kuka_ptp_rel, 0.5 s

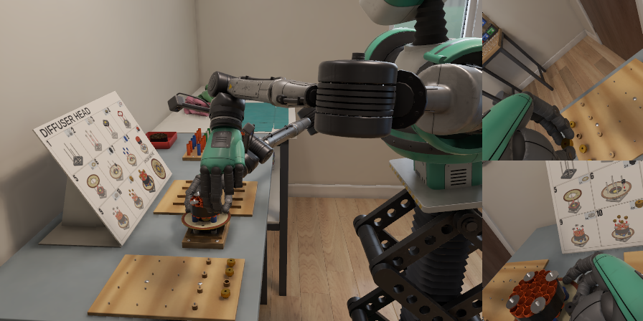R joints 54 34 -70 102 24 -27 102, 526 92 878, 2 86 -50, 100 -2 2, 47, tips 18 4 124, 15 89 125, 6 44 74, -10 40 66, -21 39 59. L joints 110 44 -103 106 76 -115 144, 482 240 963, 0 0 -100, -4 -100 0, 7, tips 16 -36 124, 24 -58 125, 6 -59 125, -10 -43 56, -22 -41 51. Torso joints 232. Base. Camera 375 927 1296, 8 -94 -34, -100 -8 -2

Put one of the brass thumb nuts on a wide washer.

R: PTP_REL {A1 -0.33, A2 -0.21, A3 -0.13, A4 -0.36, A5 -0.42, A6 0.24, A7 0.14}
R: GRIP(45.7)
L: PTP_REL {A1 5.74, A2 -25.31, A3 -12.32, A4 -26.33, A5 28.66, A6 3.10, A7 25.22}
L: GRIP(0.0)
SET_torso({t1 2.7})
